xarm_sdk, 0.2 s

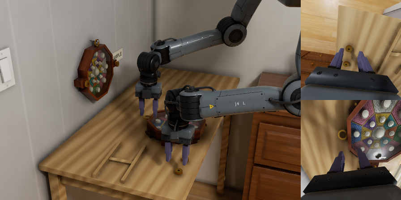R 480 -133 82, 0 0 -100, -99 13 0, 42. L 366 153 61, 0 0 -100, 95 -30 0, 45. Base. Camera 377 1140 719, 7 -91 -42, -100 -8 0
right.set_servo_cartesian([480.2, -132.5, 82.3, -180.0, -0.2, -97.7])
right.set_gripper_position(376)
left.set_servo_cartesian([365.8, 152.6, 61.4, 179.9, 0.0, 72.5])
left.set_gripper_position(404)
base.move(0.0, 0.0, 0.0)

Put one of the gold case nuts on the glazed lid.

right.set_servo_cartesian([480.5, -132.7, 82.5, -179.9, -0.2, -97.7])
left.set_servo_cartesian([360.3, 154.0, 54.4, 180.0, 0.1, 72.6])
base.move(-0.1, 0.0, 0.0)
